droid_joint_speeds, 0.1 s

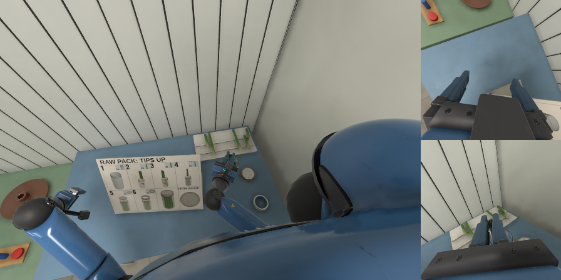R joints -32 -26 126 -75 -79 -103, 402 -265 204, 70 -68 -21, -70 -72 0, 13. L joints 24 1 127 0 -98 19, 472 390 187, 45 20 -87, 64 -75 16, 94. Torso joints 753. Base. Camera 98 -29 830, 54 -24 -80, -41 -91 0

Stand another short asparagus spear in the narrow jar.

[-0.04, 0.00, -0.43, -0.10, 0.06, 0.43, 0.89, 0.01, 0.01, -0.02, 0.00, 0.00, 0.00, 0.00, 0.000, 0.000, 0.000, 0.00]
